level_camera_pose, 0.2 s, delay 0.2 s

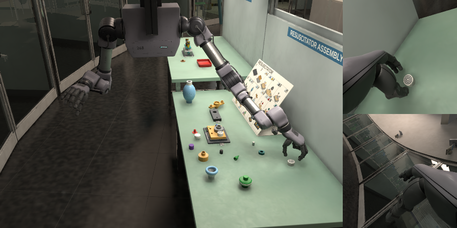R -429 575 1192, -27 65 -70, 16 -69 -70, 96, tips 15 -12 123, 26 105 124, 5 106 125, -16 106 122, -40 102 103. L 573 870 1237, 0 100 0, -90 0 44, 50, tips 15 -14 124, 23 -79 125, 5 -79 125, -11 -40 66, -27 -37 59. Base. Camera 916, -1 45 89, 100 2 0
R393644548473565430516431430096t500500500i500500500m500500500r500500500l500500500 L643717559500600500410500544050t500500500i500500500m500500500r500500500l500500500 B500500500

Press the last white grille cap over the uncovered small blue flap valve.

L642723557500600500410500544038t500493500i500507500m500506500
